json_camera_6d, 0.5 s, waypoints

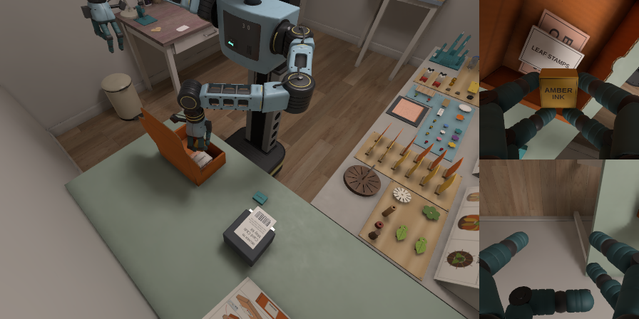R -475 -427 827, -10 66 74, 74 55 -39, 58, tips 19 -37 131, 19 37 131, -19 37 131, -19 20 93. L -140 -55 824, 0 59 81, 23 -78 57, 31, tips 19 23 131, 19 -24 131, -19 -11 128, -19 11 128. Base. Camera 752, 0 -59 -81
{"right": {"position": [-0.475, -0.427, 0.827], "rotation": [0.665, -0.510, 0.545, 0.740, 0.547, -0.391], "gripper": 0.058, "thumb": [0.019, -0.037, 0.131], "index": [0.019, 0.037, 0.131], "middle": [-0.019, 0.037, 0.131], "ring": [-0.019, 0.020, 0.093]}, "left": {"position": [-0.140, -0.055, 0.824], "rotation": [-0.973, -0.184, 0.140, 0.231, -0.785, 0.575], "gripper": 0.031, "thumb": [0.019, 0.023, 0.131], "index": [0.019, -0.024, 0.131], "middle": [-0.019, -0.011, 0.128], "ring": [-0.019, 0.011, 0.128]}, "base": [0.000, 0.000, 0.000]}

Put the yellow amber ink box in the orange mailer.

{"right": {"position": [-0.476, -0.427, 0.828], "rotation": [0.666, -0.506, 0.548, 0.738, 0.552, -0.388], "gripper": 0.059, "thumb": [0.019, -0.037, 0.131], "index": [0.019, 0.037, 0.130], "middle": [-0.019, 0.037, 0.131], "ring": [-0.019, 0.020, 0.093]}, "left": {"position": [-0.231, -0.110, 0.866], "rotation": [-0.742, -0.542, 0.393, 0.670, -0.599, 0.439], "gripper": 0.015, "thumb": [0.019, 0.013, 0.128], "index": [0.020, -0.009, 0.126], "middle": [-0.019, -0.009, 0.127], "ring": [-0.019, 0.010, 0.127]}, "base": [0.000, 0.000, 0.000]}
